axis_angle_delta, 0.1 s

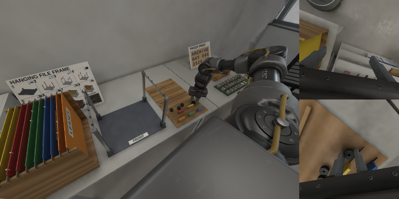R 358 -648 20, 0 0 -100, -73 -68 0, 26. L 408 442 302, 0 0 -100, 0 100 0, 110. Base. Head -38 47. Camera 113 -49 642, 54 -42 -73, -62 -79 0

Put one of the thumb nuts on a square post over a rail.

right position: 0.2 0.2 2.2; rotation: 0.01 0.01 1.00 1.0; gripper: 0.0
